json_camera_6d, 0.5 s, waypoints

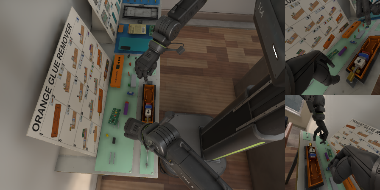R 13 -59 704, -8 67 73, -70 48 -52, 0, tips 17 37 68, 14 40 105, 5 37 62, -8 34 56, -19 32 50. L -19 118 661, 5 29 96, 91 38 -17, 16, tips 13 -20 104, 13 -59 105, 5 -37 62, -8 -34 55, -18 -33 50. Base. Camera 687, 2 -45 -89
{"right": {"position": [0.013, -0.059, 0.704], "rotation": [0.705, 0.560, -0.435, -0.705, 0.482, -0.521], "gripper": 0.000, "thumb": [0.017, 0.037, 0.068], "index": [0.014, 0.040, 0.105], "middle": [0.005, 0.037, 0.062], "ring": [-0.008, 0.034, 0.056], "little": [-0.019, 0.032, 0.050]}, "left": {"position": [-0.019, 0.118, 0.661], "rotation": [0.412, -0.878, 0.244, 0.909, 0.380, -0.168], "gripper": 0.016, "thumb": [0.013, -0.020, 0.104], "index": [0.013, -0.059, 0.105], "middle": [0.005, -0.037, 0.062], "ring": [-0.008, -0.034, 0.055], "little": [-0.018, -0.033, 0.050]}, "base": [0.000, 0.000, 0.000]}

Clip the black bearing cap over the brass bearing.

{"right": {"position": [0.009, -0.179, 0.729], "rotation": [0.334, 0.752, -0.569, -0.940, 0.222, -0.259], "gripper": 0.000, "thumb": [0.017, 0.037, 0.068], "index": [0.014, 0.041, 0.105], "middle": [0.006, 0.036, 0.062], "ring": [-0.008, 0.034, 0.056], "little": [-0.019, 0.032, 0.050]}, "left": {"position": [-0.059, 0.137, 0.648], "rotation": [0.742, -0.662, 0.106, 0.654, 0.682, -0.328], "gripper": 0.003, "thumb": [0.014, -0.029, 0.103], "index": [0.014, -0.048, 0.103], "middle": [0.005, -0.036, 0.060], "ring": [-0.008, -0.034, 0.053], "little": [-0.018, -0.033, 0.049]}, "base": [0.000, 0.000, 0.000]}
